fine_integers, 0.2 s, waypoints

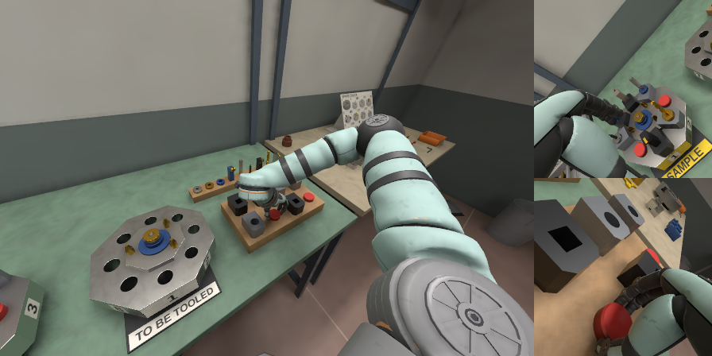R 431 -336 908, -1 0 -100, 5 -100 0, 37, tips 13 15 104, 20 65 105, 5 64 105. L 270 330 1201, 0 0 -100, -100 0 0, 81, tips 13 10 103, 18 -89 104, 3 -90 105. Base. Head -36 31. Camera 140 -52 1368, 62 -50 -61, -58 -81 8
43123,-33612,90787,-31400,-730,103,3657,1293,1546,10430,1975,6484,10514,495,6443,10526,26990,32961,120126,22211,-22198,-36,8060,1273,1031,10332,1783,-8902,10427,342,-8951,10525,0,0,0,-6229,5429

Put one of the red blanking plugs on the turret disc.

43114,-33632,90796,-31399,-728,105,2008,1377,3608,9925,1887,5348,10318,491,5310,10222,26990,32956,120129,22206,-22192,-30,8060,1270,1030,10332,1784,-8902,10427,342,-8951,10525,2,2,0,-6226,5430
